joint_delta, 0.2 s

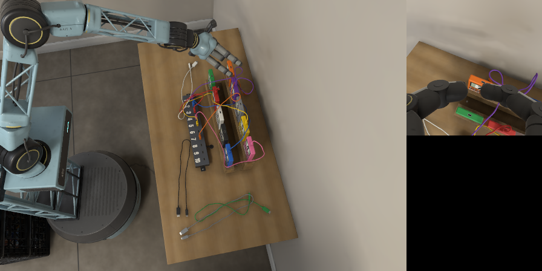R joints -53 36 -35 93 56 17 45, 855 419 357, 64 29 -71, 46 -89 5, 16, tips 0 -21 158, 30 125 156, 0 18 160, -30 125 157. Torso joints 513. Base. Camera 737 -374 1420, 2 35 -94, 100 -6 0

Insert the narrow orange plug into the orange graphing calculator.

R553521508415437683460501t500500500i500500500m500500500 B500500500
